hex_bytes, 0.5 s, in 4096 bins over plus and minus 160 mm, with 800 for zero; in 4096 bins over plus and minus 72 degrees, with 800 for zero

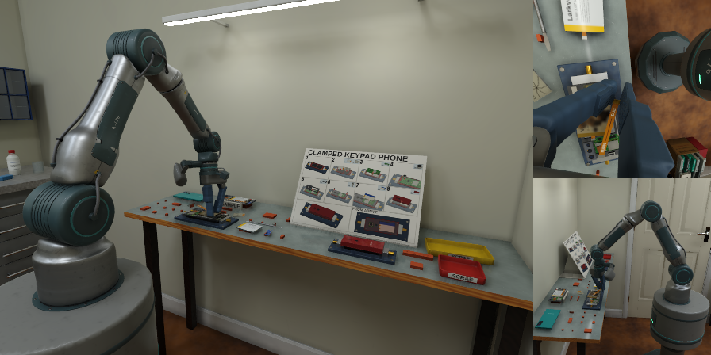R -190 351 1004, 7 98 -20, -75 -8 -65, 9. Base. Camera 405, 0 22 98, 100 -1 0

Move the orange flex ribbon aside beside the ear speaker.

5249E078C73C78FB4EE84800800800
